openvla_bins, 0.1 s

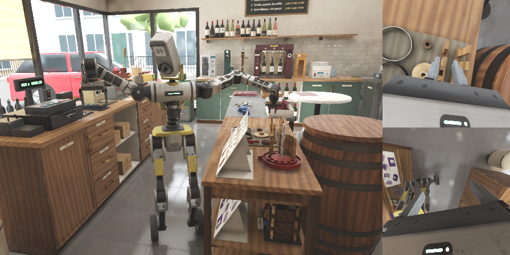R -520 -130 1438, 2 96 28, -98 7 -17, 110. L 607 -120 1991, 14 67 73, 97 5 -23, 30. Base. Camera 645, -2 -96 -28

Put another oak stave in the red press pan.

128 128 128 128 128 128 255 129 136 132 128 127 127 69 128 128 128
